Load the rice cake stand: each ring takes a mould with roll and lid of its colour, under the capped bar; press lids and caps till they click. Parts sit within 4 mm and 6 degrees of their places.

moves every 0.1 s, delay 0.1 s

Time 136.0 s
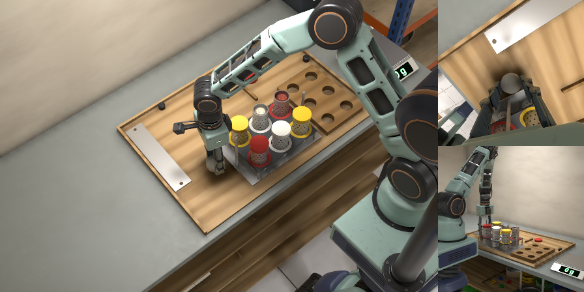C556 R477806448500600500464500593049e543680443

R503446502500517500500
R505445504500518499500
R509447507500518499500
R513452511500518499500
R521469517500516499500
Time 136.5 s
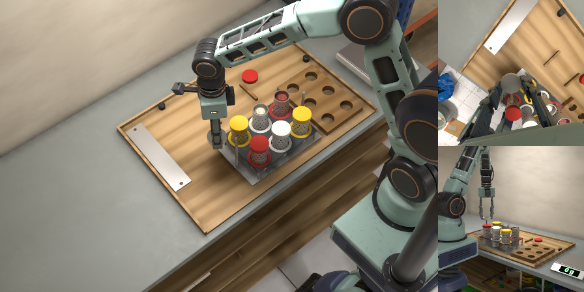C556 R480777450500600500495500600049e555667433

R528488524500515499500
R535502530499516500500
R540509533500518500500
R543513534500517499500
R540514532500515499500e515500507
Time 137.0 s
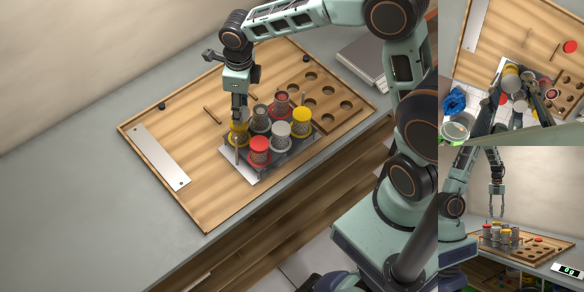C556 R498774465500600500527500596049e565661430

R530513524500510499500e511502508
R519511515
R508506507
R502502502501500500500
hold
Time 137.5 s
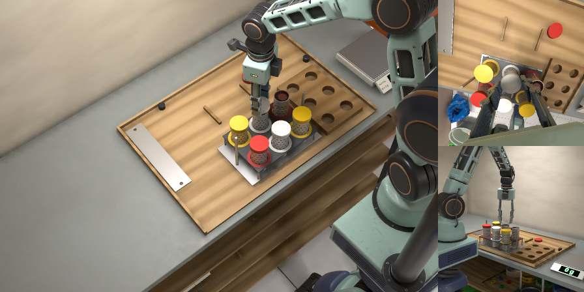C556 R509779475501600499538500593049e570662433

hold
R500503499
R500506499
R500510500
R499513500
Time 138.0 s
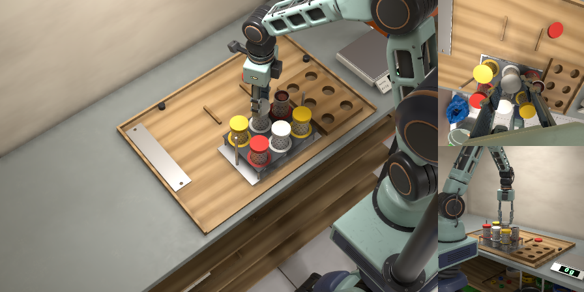C556 R509781475501600500538500592049e569662433

R499512500
R500509500
R501508500
R501511500
hold
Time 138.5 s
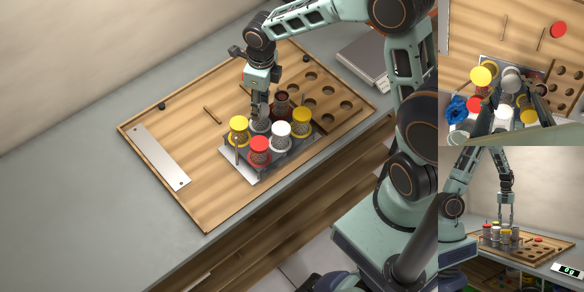C556 R509785475500600500538500592049e568663435

hold
R500506500
R500502500
R501501500
hold
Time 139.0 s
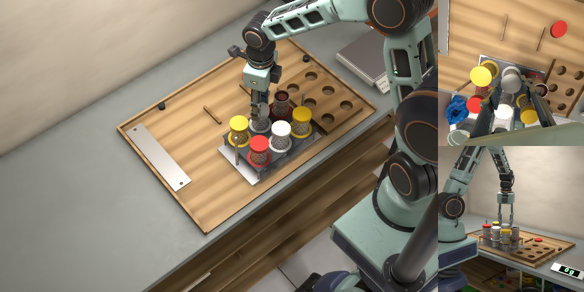C556 R509785475500600500538500592049e568663435

hold
R500501500500500499510
hold
R500500500500500500500
hold
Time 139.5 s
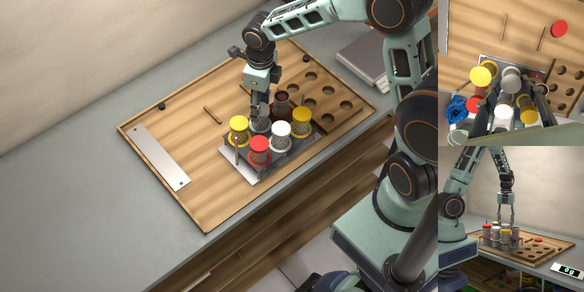C556 R509785475501600500538500592059e568664435

hold
hold
R500492501
R500483502500501500506
R499479510500505500500
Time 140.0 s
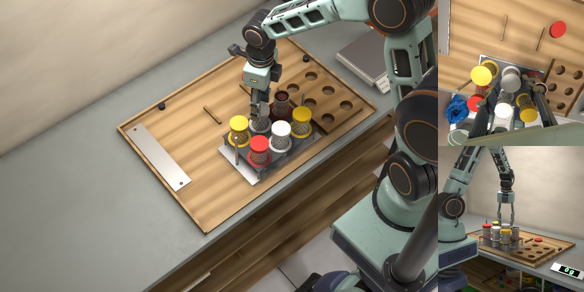C556 R509783475500600500538500592059e569663435

R498481520500510500500
R498491529500515500500
R498501534500517500500
R497508535500518500500
R497512535500518500500
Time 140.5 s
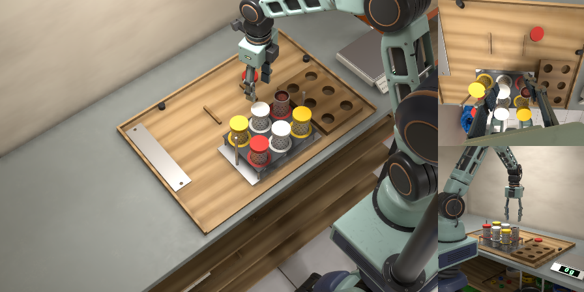C556 R508777487500600500556500583065e568665438

R497513533501517500500
R498514533501517500500
R497515533501518500500
R497516533501518500500
R497517532501518500500
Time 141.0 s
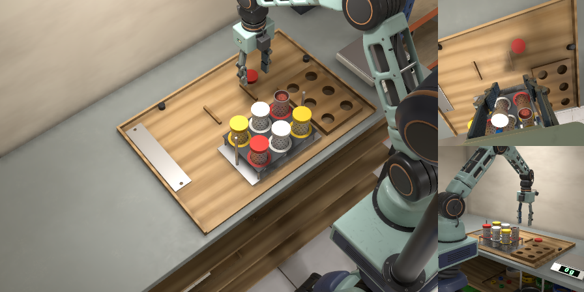C556 R506784505501600499581500559065e561675449

R498518531501518501500
R498519531501518501500
R498521530501517500500
R497525528501517500500
R497527525501515500500
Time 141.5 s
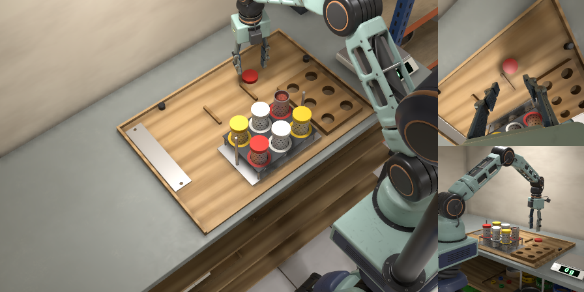C556 R505794522501600499596500529065e555689460

R499525517501510501500
R499520509501504501500
R501510504
hold
hold
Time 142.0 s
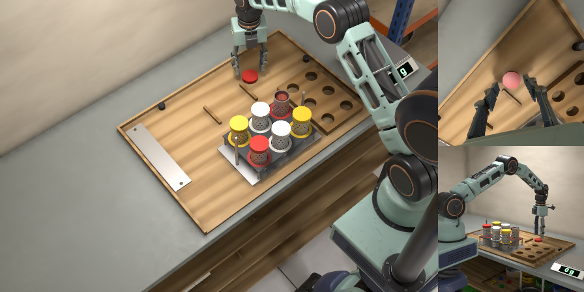C556 R504806530500600500599500513065e551700466

hold
R500505500
R500510499
R500514499
R500513500
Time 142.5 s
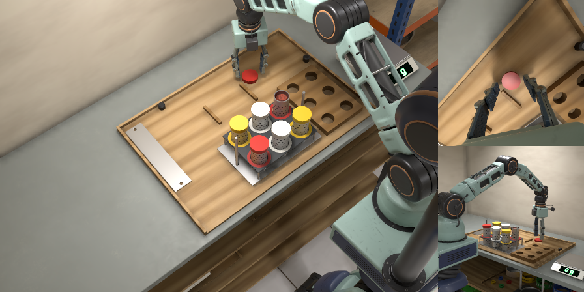C556 R504808530500600500599500513065e551700466

R500511500
R500507500
R500504500
hold
hold
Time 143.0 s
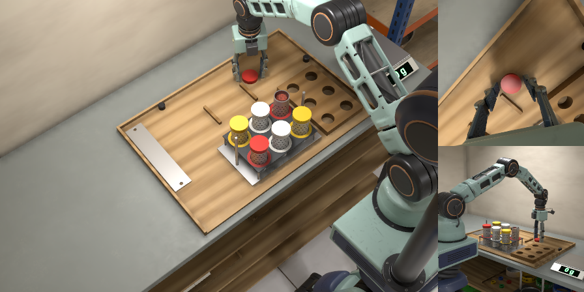C556 R504813530500600500599500513065e550702467

R500499500500500500472
hold
R500500500
hold
hold
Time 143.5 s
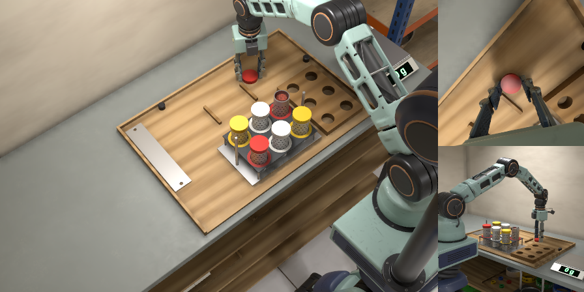C556 R504813530500600500599500513050e550702467

hold
hold
hold
R501492499
R502481497500499500500
R505467488500495500500e512473490
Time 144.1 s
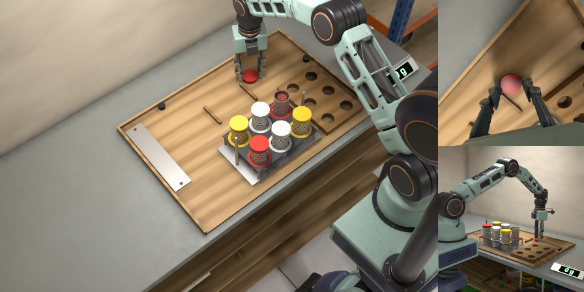C556 R504812530500600500599500513049e551702466

R509460478500492500500
R513459470500490500500
R516463464499489499500
R517466460499489499500
R518469459499490499500
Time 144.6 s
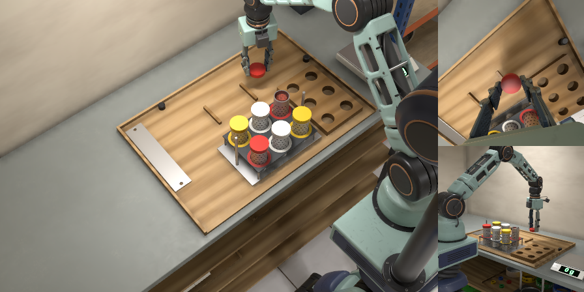C556 R510792517500600501596500528049e559681456

R519471457498490500500
R519474456498490500500
R519481457499490499500
R518489459499491499500
R512502472
